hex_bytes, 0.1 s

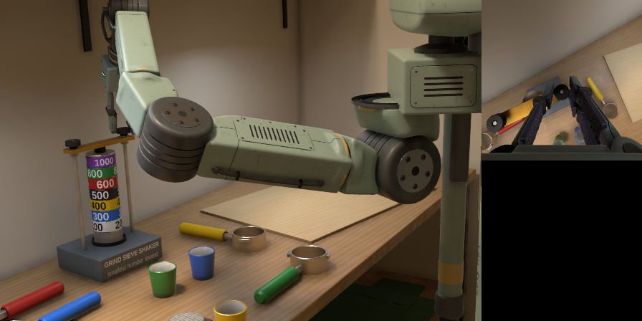R -249 226 1332, -19 88 43, 91 -1 42, 27. Base. Camera 509, -1 23 97, 100 5 0

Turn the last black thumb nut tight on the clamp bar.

8008008006BA7FBA66DC1800800800
